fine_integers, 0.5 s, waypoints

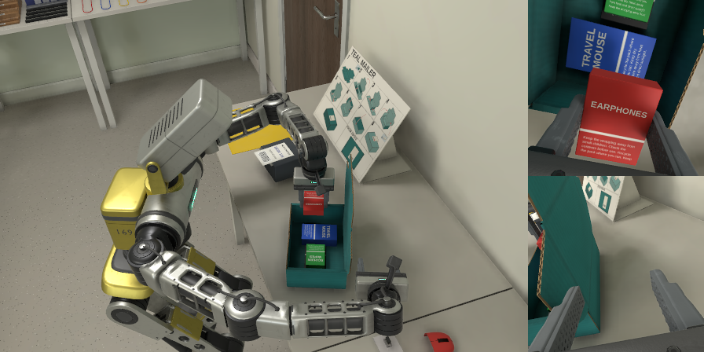R 592 -173 179, -1 93 -37, 100 1 0, 66. L 433 96 109, 0 1 -100, -100 -1 0, 57. Base. Camera 460 -965 1187, -11 73 -67, 99 10 -6
59242,-17316,17893,-14727,-14958,-9948,6576,43334,9603,10878,-22277,22083,95,5729,0,0,0

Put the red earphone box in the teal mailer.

59236,-17386,17847,-14721,-14954,-9952,6576,44177,5516,10750,-22275,22058,14,5567,-3,4,4
